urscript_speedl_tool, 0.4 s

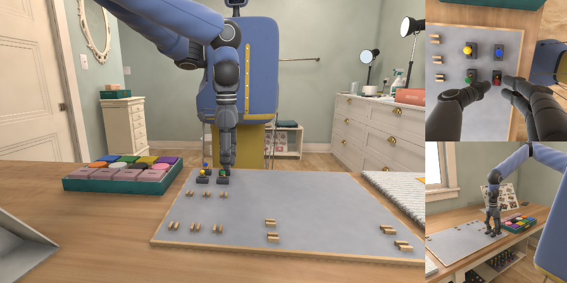R 39 243 674, 0 100 0, 13 0 99, 21, tips 0 -22 177, 15 21 178, -15 21 178. Base. Camera 1059, -1 26 97, 100 2 0

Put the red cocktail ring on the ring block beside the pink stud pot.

speedl(in_tool([-0.001, 0.000, 0.008, 0.00, 0.00, 0.00]), a=5)
rq_move(224)
set_thumb([0.000, 0.007, 0.000])
set_index([0.000, -0.006, 0.000])
set_middle([0.000, -0.007, 0.000])
set_base([0.000, 0.000, 0.000])
